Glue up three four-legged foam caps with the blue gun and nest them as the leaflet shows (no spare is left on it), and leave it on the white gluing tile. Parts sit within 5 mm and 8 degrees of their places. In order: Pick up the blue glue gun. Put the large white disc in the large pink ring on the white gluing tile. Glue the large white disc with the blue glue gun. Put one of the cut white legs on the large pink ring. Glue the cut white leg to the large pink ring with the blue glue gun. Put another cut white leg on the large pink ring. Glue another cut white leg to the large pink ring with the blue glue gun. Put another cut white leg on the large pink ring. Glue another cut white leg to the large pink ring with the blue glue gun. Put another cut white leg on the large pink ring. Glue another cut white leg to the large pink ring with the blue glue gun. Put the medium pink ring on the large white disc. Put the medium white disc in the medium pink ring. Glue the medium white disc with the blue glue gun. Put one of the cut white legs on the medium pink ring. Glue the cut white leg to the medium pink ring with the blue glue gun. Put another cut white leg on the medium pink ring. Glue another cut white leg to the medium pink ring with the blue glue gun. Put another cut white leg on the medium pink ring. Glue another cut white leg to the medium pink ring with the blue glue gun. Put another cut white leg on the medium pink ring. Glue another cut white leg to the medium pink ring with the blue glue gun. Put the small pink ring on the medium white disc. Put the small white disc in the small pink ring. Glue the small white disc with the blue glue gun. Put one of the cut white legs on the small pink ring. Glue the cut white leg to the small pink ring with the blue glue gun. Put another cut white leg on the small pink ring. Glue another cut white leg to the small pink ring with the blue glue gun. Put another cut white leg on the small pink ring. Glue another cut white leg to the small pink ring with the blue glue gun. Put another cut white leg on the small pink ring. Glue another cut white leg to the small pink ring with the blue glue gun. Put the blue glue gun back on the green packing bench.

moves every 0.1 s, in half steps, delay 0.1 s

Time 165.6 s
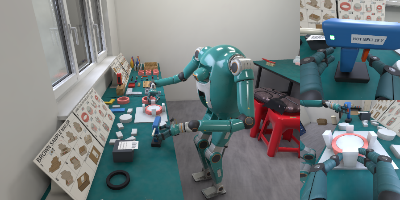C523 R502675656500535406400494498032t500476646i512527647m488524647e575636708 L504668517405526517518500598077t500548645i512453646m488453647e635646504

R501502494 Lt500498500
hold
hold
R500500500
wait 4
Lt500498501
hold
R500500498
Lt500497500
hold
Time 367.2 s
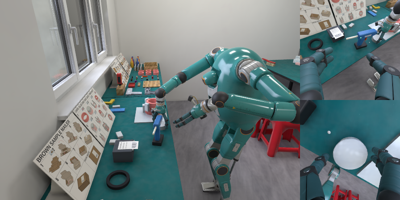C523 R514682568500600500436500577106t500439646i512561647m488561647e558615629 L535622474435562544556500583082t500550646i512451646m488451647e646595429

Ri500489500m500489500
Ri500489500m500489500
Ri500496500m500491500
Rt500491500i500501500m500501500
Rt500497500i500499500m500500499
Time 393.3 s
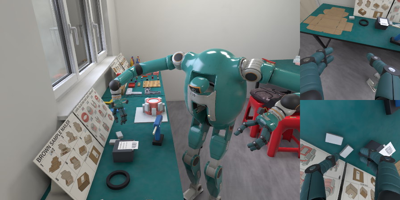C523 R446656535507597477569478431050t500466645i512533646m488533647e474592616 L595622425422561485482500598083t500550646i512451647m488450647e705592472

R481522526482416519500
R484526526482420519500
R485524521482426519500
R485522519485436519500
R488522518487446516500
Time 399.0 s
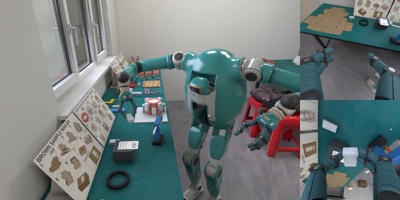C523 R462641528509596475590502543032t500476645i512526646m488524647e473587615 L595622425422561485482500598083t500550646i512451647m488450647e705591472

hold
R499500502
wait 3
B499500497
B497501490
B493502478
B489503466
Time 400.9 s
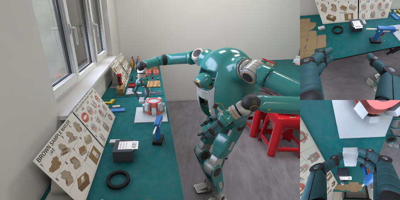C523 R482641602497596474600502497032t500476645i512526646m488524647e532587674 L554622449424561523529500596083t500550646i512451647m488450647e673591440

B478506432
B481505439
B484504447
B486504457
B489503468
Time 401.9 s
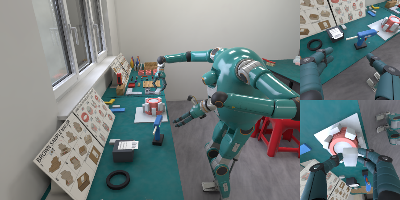C523 R514641641489596476594502466032t500476645i512526646m488524647e584587695 L535622474435561545557500582083t500550646i512451647m488450647e645591429

hold
R503504474502498500500 L500516516500496504500
R504508445506496497500 L496534535503492508500
R505514417512494497500 L494550553505486512500
R507516397514492497500 L491562565506480515500e501586526
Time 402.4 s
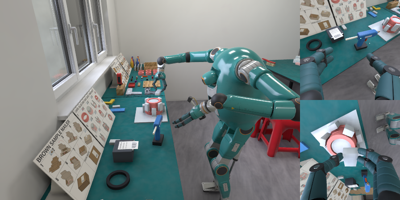C523 R515642636490597478594502467032t500476645i512526646m488524647e581588693 L534625478432559543554501584083t500550646i512451647m488450647e645593429

R508518385514492497500 L488568574508478519500e506644558
R507516381515492494500 L482572578509478523500
R507516377515490494500 L483572582509478523500
R507520375513490495500 L483574584508478521500
R505518373513492495500 L481576585508478521500
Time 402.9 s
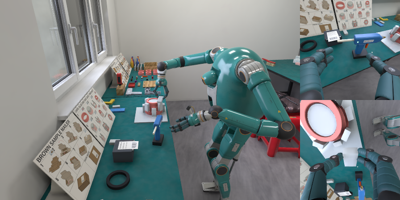C523 R517647606495599491597502475032t500476645i512526646m488524647e563594672 L530643497416543533537502593083t500551646i512451647m488450647e648629448

R503516375513492495500 L474574581508478521500
R500514387510492497500i500498500m500491497 L469564572506484515500
R499512400508494497500 L466556560505488512500
R496506424 L468540540503494508500
R496504446 L473526525
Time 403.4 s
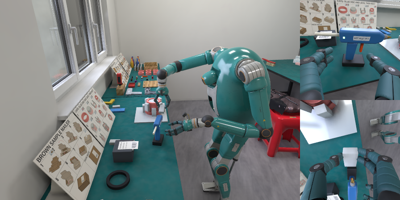C523 R518651575500600501598500482032t500476645i512526646m488524646e550596642 L523661517406527521521500598083t500551646i512451647m488450647e651652488

R497502472 L483510510
L494504503
R500500500
hold
R500500498 L498500500t500499500i500501500m500502500
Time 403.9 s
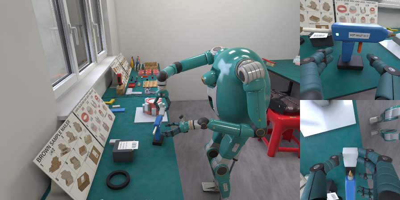C523 R517652568500600502598500482032t500476645i512526646m488524646e549596634 L519665520405526520521500598083t500551646i512451647m488450647e648654492

R497502490502500500500 L487504505500498500500t500496500i500503500
R496504480504500500500 L471510511t500499500i500501500
R496504478504500500500 L465512514t500497500i500502500m500502500
R494502481 L467510510t500501500i500499500m500501500
R497500488 L471508507m500500499e468504499
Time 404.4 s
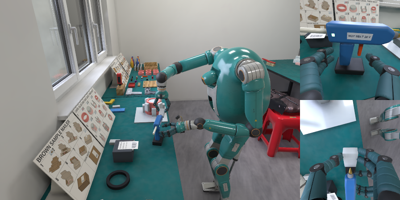C523 R516652564501600504598500482032t500476645i512526646m488524646e549595630 L513667522405526519520500598078t500548646i512453647m488452647e643655495

L474506505m500499500
L480506498
L485504494
hold
L498500496
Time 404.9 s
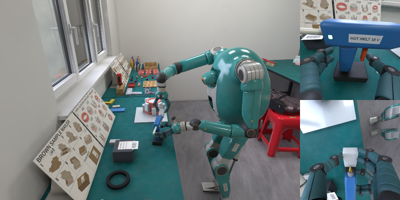C523 R516652563500600504598500482032t500476645i512526646m488524646e549595628 L507668522405526519520500598080t500549646i512452647m488451647e636656495

Lt500497500i500503500m500503500
L500500500t500495500i500505500m500505500
hold
Lt500502500i500505500m500505500
Li500505500m500505500
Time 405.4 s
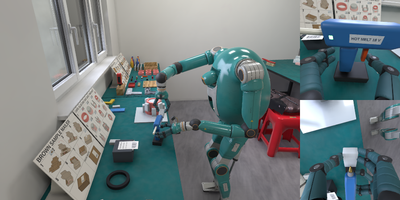C523 R516652563500600504598500482032t500476645i512526646m488524646e549595628 L507668522405526519520500598074t500546646i512456647m488455647e636656495

Li500505500m500505500
Li500505500m500505500
Li500505500m500505500
Li500505500m500505500
Li500505500m500505500
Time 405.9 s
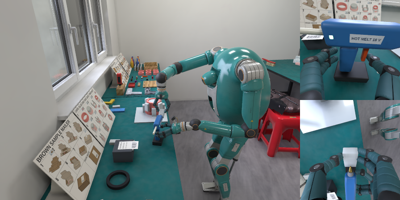C523 R516652563500600504598500482032t500476645i512526646m488524646e549595628 L507668522405526519520500598069t500549646i512463647m488462647e636656495

Li500505500m500505500
Li500505500m500505500
Li500505500m500505500
Li500505500m500501500
Li500505500
Lt500497500i500502500m500502500
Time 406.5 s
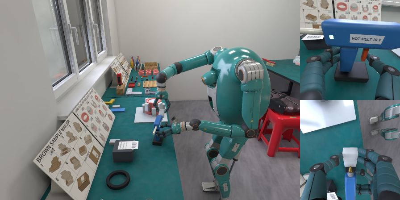C523 R516652563500600504598500482032t500476645i512526646m488524646e549595628 L507668522405526519520500598063t500549646i512469647m488468647e636656494

Lt500488499i500507498m500509498
Lt500478497i500515496m500516496
Lt500471494i500521493m500522493
Lt500476495i500521493m500521494
Lt500475494i500524493m500525493
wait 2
Lt500480496i500519495m500519495
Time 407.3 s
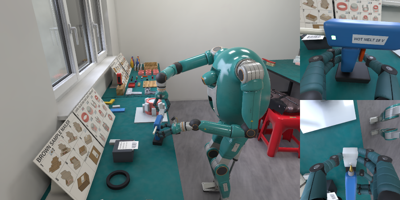C523 R516652563500600504598500482032t500476645i512526646m488524646e549595628 L507668522405526519520500598046t500538645i512476646m488474646e636656494

R500500500 Lt500492499i500507498m500507498
Lt500501500i500499500m500499500
Lt500502500i500498500m500498500
Lt500502500i500497500m500497500
Lt500501499i500497499m500497499
Lt500507500i500483499m500485499
Lt500510500i500478499m500480499
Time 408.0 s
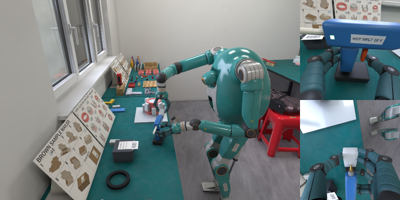C523 R516652563500600504598500482032t500476645i512526646m488524646e549595628 L507668522405526519520500598057t500544645i512471647m488469647e636656495

Lt500509500i500483500m500485500
Lt500505500i500493500m500494500
Lt500498500
Lt500494500i500501500
R500500502 Lt500493500
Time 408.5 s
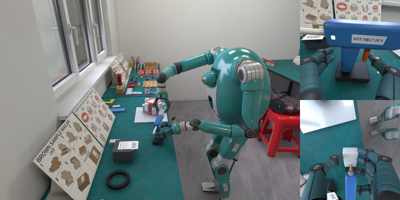C523 R516652563500600504598500482032t500476645i512526646m488524646e549595628 L507668522405526519520500598085t500555645i512452646m488452646e636656494

R505500524
R505498550502498502500
R477486569500494504500
R441474573501488506500 Lt500497501
R425468574501474514500
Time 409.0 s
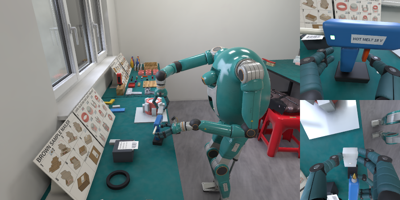C523 R515651572499600505599502484032t500476645i512526646m488524646e549595636 L507668522405526519520500598079t500549645i512453646m488453646e636656495

R427470574505460524500 Lt500497501
R434474575508448533500
R436478577512440537500 Lt500497500
R438482581518434540500 Lt500497500
R440484583525432544500t500508498i500497500m500491498
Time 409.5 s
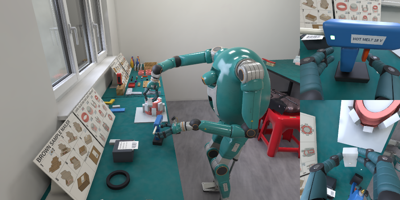C523 R495644592474597504594524524032t500476645i512526646m488524646e551587653 L507668522405526519520500598078t500548646i512453646m488453646e636656494

R446488582531432547500t500509498i500496500m500490498
R452492580535434547500i500496499
R460500577541438546500m500489497
R466502574547442547500e536472558
R475510565549450545500e525454542
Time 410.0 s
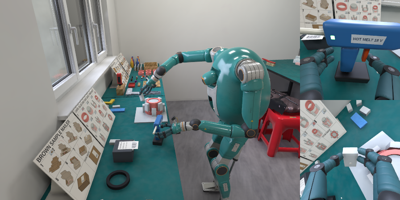C523 R480641614435576502547538580032t500476646i512526646m488524647e561583673 L507668522405526519520500598078t500548646i512453646m488453646e636656494

R482514560549456541500e517456526 Lt500497499
R493522551546464537500i500497499m500490497e514480519
R504524542540472532500e516508518
R522536532531480525500t500506498i500499500m500492498 Lt500497500
R535546524524488520500
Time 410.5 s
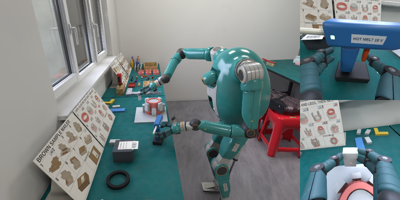C523 R477645630411546499500504600032t500476646i512526646m488524647e566577681 L507668522405526519520500598078t500548645i512453646m488453646e636656495

R537542512513494511500
R534536502
R520518500500500502500
R508508499
hold
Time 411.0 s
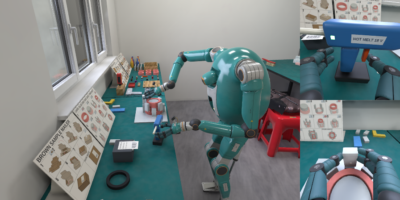C523 R484654632408540498496495600032t500476645i512526646m488524647e570585684 L507668522405526519520500598078t500548645i512453646m488453646e636656495

hold
Lt500497501
hold
R502506500
R510516501
R514522502500502500500
R514514501
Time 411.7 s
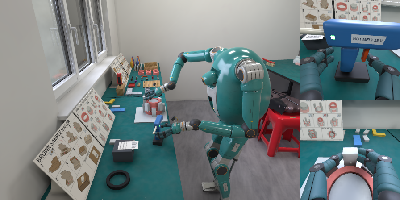C523 R486656632408540498496495600032t500476645i512526646m488524647e570586684 L507668522405526519520500598078t500547646i512453646m488453646e636656494

R512506499
hold
hold
Lt500498499
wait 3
Lt500497500
R502500500
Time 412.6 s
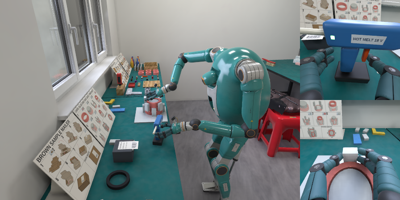C523 R488657632408540499497496600032t500476645i512526646m488524647e570587684 L507668522405526519520500598078t500548645i512453646m488453646e636656495

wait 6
Lt500497501
hold
hold
hold
hold
hold
R502500500 Lt500497500
hold
R500500500
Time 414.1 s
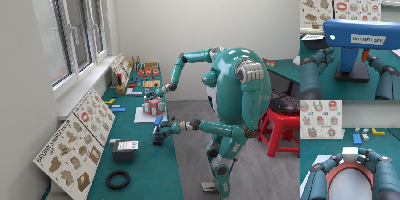C523 R488657632408540499497496600032t500476645i512526646m488524647e571587684 L507668522405526519520500598078t500547646i512453646m488453646e636656494

hold
hold
Lt500497499
hold
hold
R500500498 Lt500498500
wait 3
R496500496
R493500495
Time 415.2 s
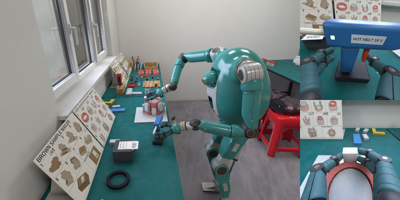C523 R488657632408540499497496600032t500476645i512526646m488524647e570587684 L507668522405526519520500598078t500548645i512453646m488453646e636656495

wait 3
Rt500503499i500499500m500496499
Rt500501500i500499500m500499500
Rt500499500i500502500m500502500
Rt500497500i500503500m500503500
Rt500496500i500505500m500504500
Ri500503500
Rt500497500i500500501 Lt500497500
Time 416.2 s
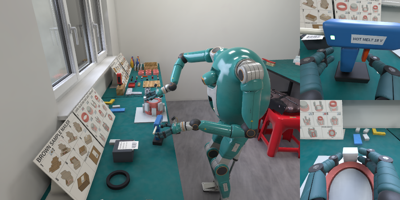C523 R487657632408540499497496600038t500473646i512529646m488527647e570588684 L507668522405526519520500598078t500548645i512453646m488453646e636656495

Ri500499500 Lt500497501
R506488499t500495500i500502500m500504500 L508498501t500500501i500498500m500498500
R516468500i500503500m500504500 L520494502t500501501
R527454507498502498500 L538490500
R534448518494504497500 L554484496500502500500t500502500
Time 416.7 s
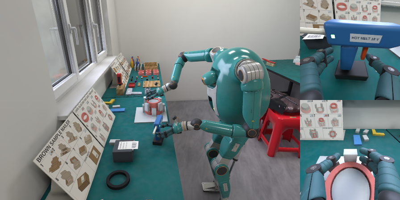C523 R490653632408540499497496600048t500467646i512532647m488532647e571586685 L510667522405526519520500598080t500548646i512452646m488451646e638656495

R537458528483510496500 L562472479500504496500
R535478541469518493500 L560454455497508492500t500502499
R533496549459526490500 L549438432495512487500
R536500554450532487500 L535424418492518481500e490430332
R541504562444538488500 L527420413489524477500e472398312
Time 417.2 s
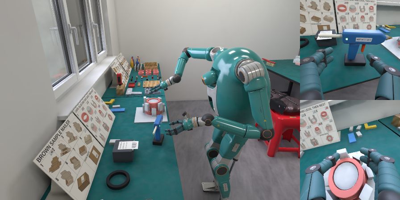C523 R499646642411546502513521597049t500466646i512532647m488532647e580578694 L525656512409533525527501596082t500551645i512451646m488451646e649650480

R543504568440542488500 L521418411489524477500e470382336
R548508571440546486500 L519422412491524477500e477368364
R548508573440550488500 L517420412492524479500
R550510573440552488500 L515422414492524479500
R548508575441556490500 L510426423494522481500
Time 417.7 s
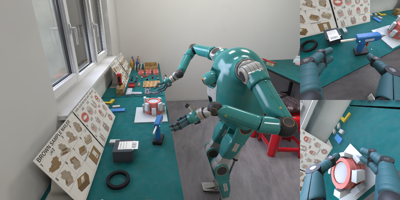C523 R511648659419558509549559565049t500466646i512532647m488532647e596572702 L531637490423552538545502589083t500551645i512451646m488451646e644617439

R551510579441558492500 L507436435496518484500
R551514579443560492500 L507454453497512490500
R551512579445562494500 L505470469
R550512577447564494500 L502486486500502498500
R550512575451564495500
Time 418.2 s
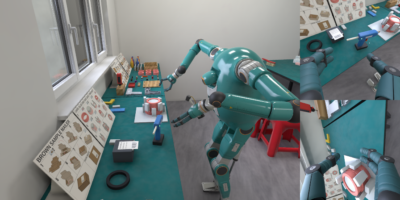C523 R524651680430570516570571494049t500466646i512532647m488532647e611563706 L533622475435562545557500582083t500551645i512451646m488451646e643594429

R546512570457560497500
R541512564464556498500
R536510556470550499500
R531510549474542499500
R527508541478534498500
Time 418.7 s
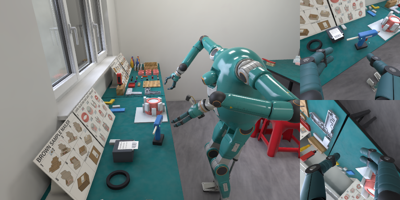C523 R537655699443579522549554432049t500466646i512532647m488532647e619555706 L533622475436562545557500582083t500551645i512451646m488451646e643594429

R524508538484526500500
R524508534492518499500
R519506528496510498500
R510502515
hold
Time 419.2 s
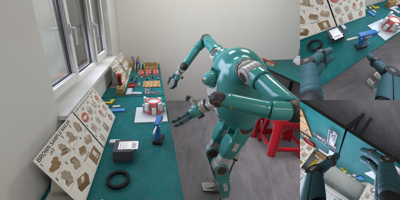C523 R543656708448582524535546418049t500466646i512532647m488532647e622552706 L533622475436562545557500582083t500551645i512451646m488451646e643594429

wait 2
B502499505
B506498514
B510496525
B514493536
B518491547
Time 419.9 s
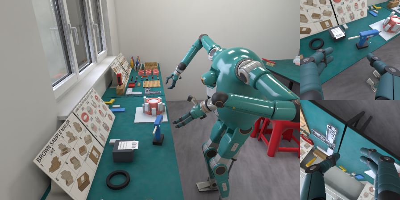C523 R536656705447582522539546420049t500466646i512532647m488532647e615552706 L535622471434562543554500584083t500551645i512451646m488451646e646594430

B522490557
B525490564
B528489570
B530488575
B531487578
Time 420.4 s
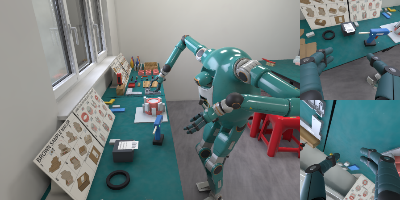C523 R496656686444582510555546430049t500466646i512532647m488532647e573552703 L546622457426562528535500594083t500551645i512451646m488451646e663594441

B531487579
B531487579
B530488576
B529489572
B527489567
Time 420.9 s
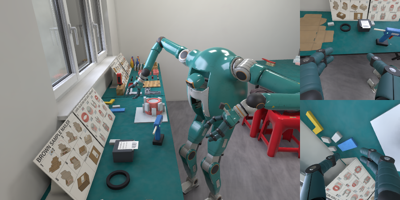C523 R451657647443582493573546449049t500466646i512532647m488532647e519552685 L564622442422562505506500600083t500551645i512451646m488451646e681594460

B523490560
B520491553
B517493543
B512495531
B508496520
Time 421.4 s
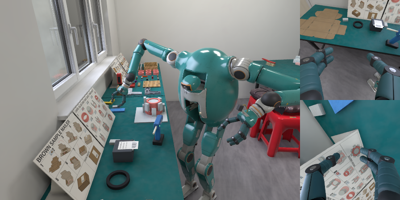C523 R426657610446582481582546466049t500466646i512532647m488532647e485552663 L580622434422562488485500599083t500551645i512451646m488451646e691594477

B503498509
hold
hold
hold
hold
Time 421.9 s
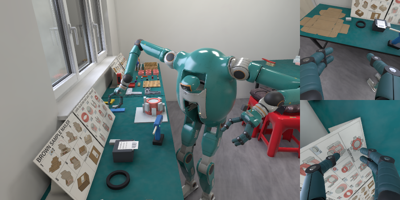C523 R423656604447582479583546469049t500466646i512532647m488532647e479552658 L583622434423562485481500598083t500551645i512451646m488451646e692594480

hold
hold
L500500500
hold
hold
R525500495
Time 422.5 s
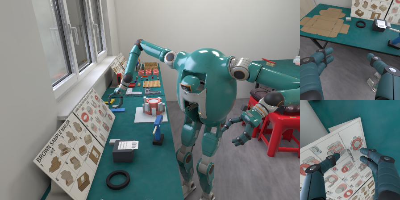C523 R422657603447582479583546469049t500466646i512532647m488532647e479552658 L583622433423562485481500598083t500551645i512451646m488451646e692594480

R552502491498502499500
R568502494495512496500
R570504501492524491500
R555506512487538487500
R534508525483548486500
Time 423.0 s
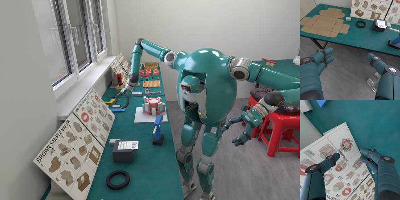C523 R437657603448583482580541456049t500466646i512532647m488532647e481551659 L583622433423562485481500598083t500551645i512451646m488451646e692594480

R512512539480556483500
R496514549478566482500
R474514559478572482500
R456516565479576485500
R440518569479576488500
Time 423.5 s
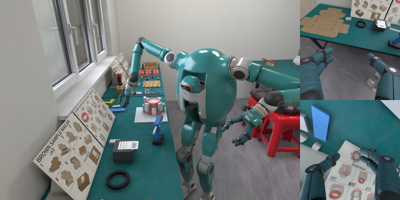C523 R436660616454588495545519413049t500466646i512532647m488532647e482549660 L583622433423562485481500598083t500551645i512451646m488451646e692594480

R428520571481574492500
R420520568484566494500
R412520565487558494500
R405522561490548497500
R401524556493536499500
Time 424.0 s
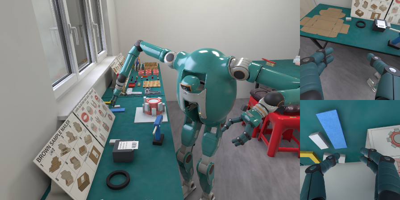C523 R416666634461592508486503401049t500466646i512532647m488532647e479554658 L583622433423562485481500598083t500551645i512451646m488451646e692594480

R405522549497522500500
R415518536499510502500
R434514526
R453512518e482530477
R477506509
